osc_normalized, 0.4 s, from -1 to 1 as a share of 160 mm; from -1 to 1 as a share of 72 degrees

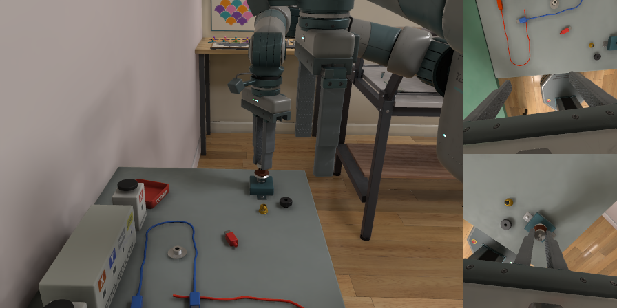R 526 -112 74, 0 0 -100, 47 -89 0, 23. L 495 223 253, 0 0 -100, 0 -100 0, 128. Camera 631 774 483, -3 -91 -40, -100 3 1

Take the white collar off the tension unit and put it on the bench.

[0.024, 0.025, 0.194, 0.000, 0.000, 0.000, 0.72, 0.000, 0.000, 0.000, 0.000, 0.000, 0.000, -1.00]
